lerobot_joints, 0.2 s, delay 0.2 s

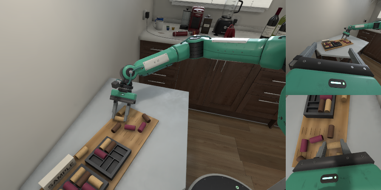R joints 74 38 -88 74 -66 55 -61, 703 -147 33, 6 63 -78, 99 -10 0, 46. L joints -15 38 53 128 114 -73 136, 408 422 295, 68 -72 -13, -73 -67 -12, 110. Torso joints 652. Base. Camera 542 306 554, 10 -77 -63, -99 -16 4
{"right_j1.pos": 73.6, "right_j2.pos": 37.9, "right_j3.pos": -87.6, "right_j4.pos": 74.1, "right_j5.pos": -66.3, "right_j6.pos": 55.5, "right_j7.pos": -61.1, "right_grip.pos": 42, "left_j1.pos": -14.7, "left_j2.pos": 38.3, "left_j3.pos": 52.9, "left_j4.pos": 127.7, "left_j5.pos": 114.0, "left_j6.pos": -73.3, "left_j7.pos": 135.9, "left_grip.pos": 100, "t1.pos": 651.9, "forward.pos": 0.0, "left.pos": 0.0, "turn_left.pos": 0.0}

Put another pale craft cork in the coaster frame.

{"right_j1.pos": 77.7, "right_j2.pos": 37.4, "right_j3.pos": -88.7, "right_j4.pos": 76.3, "right_j5.pos": -65.7, "right_j6.pos": 56.0, "right_j7.pos": -55.0, "right_grip.pos": 35, "left_j1.pos": -14.7, "left_j2.pos": 38.3, "left_j3.pos": 52.9, "left_j4.pos": 127.6, "left_j5.pos": 114.0, "left_j6.pos": -73.3, "left_j7.pos": 135.8, "left_grip.pos": 100, "t1.pos": 652.3, "forward.pos": -0.1, "left.pos": -0.1, "turn_left.pos": 0.0}
